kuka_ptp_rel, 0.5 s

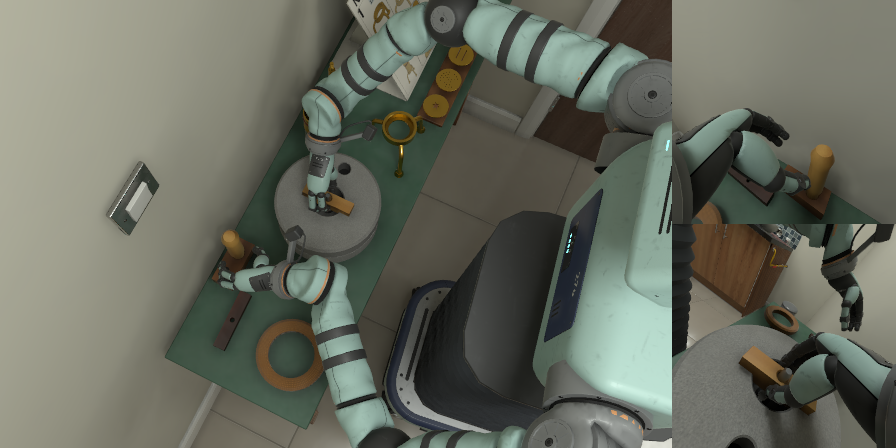R joints 79 36 -121 65 -14 46 72, 459 -119 863, -22 10 -97, 13 99 7, 20, tips 12 24 104, 17 56 105, 3 56 105. L joints 38 21 -52 85 12 -78 152, 568 59 919, 52 -48 -71, -68 -73 0, 51, tips 12 -7 105, 18 -71 106, 4 -71 106. Torso joints 355. Camera 309 298 2119, 9 -28 -95, -95 -31 0

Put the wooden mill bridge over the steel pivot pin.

R: PTP_REL {A1 0.94, A2 0.62, A3 -0.18, A4 1.13, A5 0.00, A6 -0.13, A7 0.55}
R: GRIP(32.5)
R: SET_thumb({thumb_x -0.2, thumb_y -9.8, thumb_z 0.7})
R: SET_index({index_x 0.1, index_y 7.3, index_z 0.5})
R: SET_middle({middle_x -0.1, middle_y 6.0, middle_z 0.6})
L: PTP_REL {A1 -1.07, A2 -0.87, A3 1.85, A4 0.20, A5 -0.76, A6 0.12, A7 -1.91}
L: GRIP(51.6)
